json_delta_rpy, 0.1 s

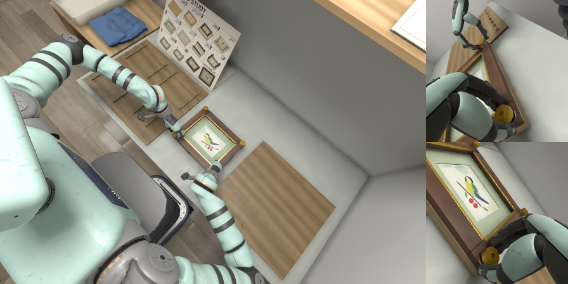R 360 -160 55, 0 -1 -100, 99 15 0, 26, tips 13 20 105, 20 59 105, 4 59 105. L 370 76 55, -1 1 -100, -14 99 2, 27, tips 12 -19 104, 20 -59 106, 5 -60 106. Base. Camera 183 -228 871, 31 18 -93, 68 -73 8

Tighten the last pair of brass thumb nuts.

{"right": {"position": {"x": -0.4, "y": 0.0, "z": 0.1}, "rotation": {"roll": 0.0, "pitch": 0.0, "yaw": 10.8}, "grip": 0.33, "middle": {"middle_x": 1.0, "middle_y": -0.6, "middle_z": 0.0}}, "left": {"position": {"x": -0.4, "y": -0.1, "z": 0.1}, "rotation": {"roll": -0.3, "pitch": -0.2, "yaw": 10.9}, "grip": 0.35, "middle": {"middle_x": 0.0, "middle_y": 1.3, "middle_z": 0.0}}}
